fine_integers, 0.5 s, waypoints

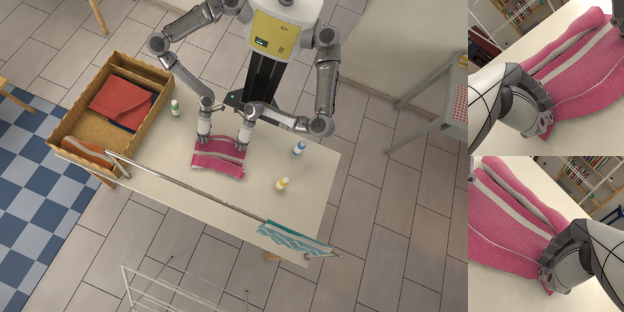R 570 -137 816, 4 1 -100, 97 26 4, 1, tips 18 47 130, 23 64 134, 7 65 134, -11 63 131. L 527 46 816, 4 0 -100, -99 -14 -4, 0, tips 18 -47 130, 24 -63 134, 6 -65 134, -11 -63 131. Base. Camera 1135 114 2218, -35 -5 -93, -39 92 10
56996,-13652,81608,18991,24685,478,82,1839,4725,12986,2340,6379,13430,678,6475,13386,-1114,6264,13123,52692,4622,81599,-23496,20458,-464,43,1841,-4735,12983,2421,-6339,13405,583,-6458,13405,-1100,-6264,13124,0,0,0

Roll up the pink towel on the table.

57369,-13619,81237,19015,24702,425,0,1935,6708,12103,2240,4779,12830,586,5662,13093,-1114,6064,13123,53114,4761,81250,-23527,20461,-387,0,1941,-6759,12126,2274,-4850,12822,598,-5546,13122,-1100,-6064,13124,24,0,0
